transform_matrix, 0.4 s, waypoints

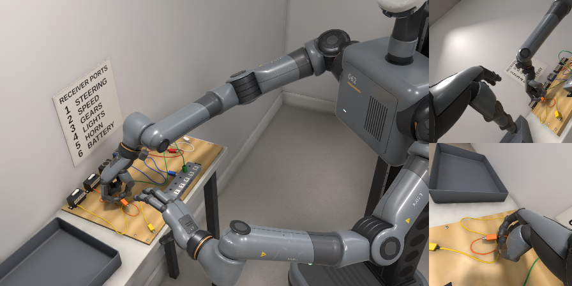R 797 -159 20, -6 24 -97, 99 -14 -10, 0, tips 17 45 107, 25 57 108, 6 44 70, -13 40 61. L 741 67 151, 54 -68 -50, -3 58 -82, 96, tips 17 13 122, 29 -106 123, 6 -107 125, -18 -107 121. Camera 842 789 929, -26 -74 -62, -93 37 -5
right matrix: 0.155 0.986 -0.063 0.797 0.960 -0.136 0.243 -0.159 0.231 -0.098 -0.968 0.020; gripper: 0.000; thumb: 0.017 0.045 0.107; index: 0.025 0.057 0.108; middle: 0.006 0.044 0.070; ring: -0.013 0.040 0.061
left matrix: -0.844 -0.032 0.536 0.741 -0.454 0.576 -0.680 0.067 -0.287 -0.817 -0.500 0.151; gripper: 0.096; thumb: 0.017 0.013 0.122; index: 0.029 -0.106 0.123; middle: 0.006 -0.107 0.125; ring: -0.018 -0.107 0.121

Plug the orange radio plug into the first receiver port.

right matrix: 0.131 0.991 -0.004 0.801 0.987 -0.130 0.093 -0.168 0.092 -0.016 -0.996 0.041; thumb: 0.018 0.050 0.105; index: 0.024 0.053 0.107; middle: 0.006 0.044 0.065; ring: -0.013 0.041 0.058
left matrix: -0.844 -0.031 0.536 0.741 -0.453 0.576 -0.680 0.067 -0.287 -0.817 -0.500 0.151
